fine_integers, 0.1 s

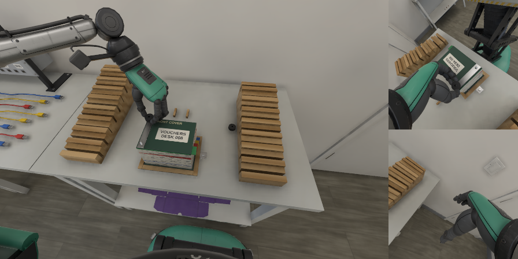R 404 -404 258, 1 1 -100, 100 0 1, 96, tips 15 -12 123, 21 106 124, 4 106 125, -13 107 122, -28 104 102. L 424 186 126, -8 21 -97, 27 95 19, 18, tips 15 -29 124, 24 -62 125, 6 -62 124, -10 -43 56, -22 -41 51. Base. Head 8 45. Camera 142 11 465, 59 10 -80, 14 -99 -2
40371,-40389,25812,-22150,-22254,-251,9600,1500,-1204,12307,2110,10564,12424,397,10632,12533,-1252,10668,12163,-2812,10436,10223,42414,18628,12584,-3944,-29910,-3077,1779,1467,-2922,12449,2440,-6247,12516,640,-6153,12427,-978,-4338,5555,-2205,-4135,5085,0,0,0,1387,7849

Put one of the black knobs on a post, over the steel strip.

40398,-40393,25789,-22149,-22252,-246,9600,1492,-1200,12307,2112,10562,12425,393,10631,12533,-1256,10666,12164,-2816,10434,10224,42431,18627,12653,-3950,-29909,-3108,288,1693,-4899,11830,2224,-5171,12174,579,-5347,12081,-988,-4361,5543,-2169,-4137,5081,15,15,0,1398,7842
